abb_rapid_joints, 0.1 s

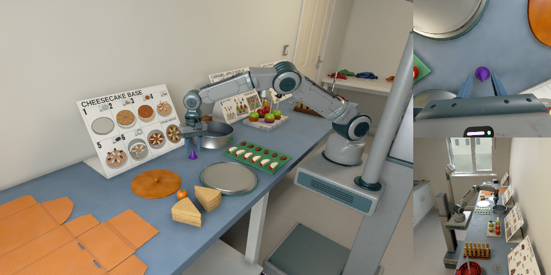R joints -55 54 -21 62 19 67 60, 532 459 36, 0 -1 -100, 42 91 -1, 42. Torso joints 481. Base. Camera -162 1148 544, 61 -68 -42, -73 -68 3
MoveAbsJ [-54.7,54.5,-21.4,61.7,18.5,67.2,59.5], vmax, fine, tool0;
g_MoveTo 41.7;
Set_torso [481.1];
Set_base [0.0,0.0,0.0];

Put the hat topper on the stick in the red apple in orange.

MoveAbsJ [-55.7,55.5,-23.0,62.8,20.5,65.7,58.4], vmax, fine, tool0;
